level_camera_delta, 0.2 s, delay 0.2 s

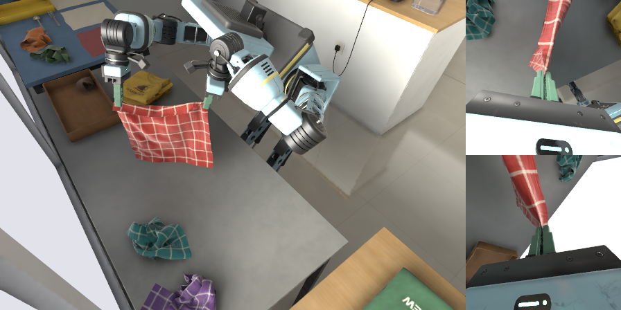R -363 630 759, -14 90 -41, 4 -41 -91, 2. L -83 629 750, -32 95 4, 0 -5 100, 2. Base. Camera 954, 0 76 65, 100 0 0

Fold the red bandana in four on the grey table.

R497494498498500500502 L498493497500500502502 B500500500
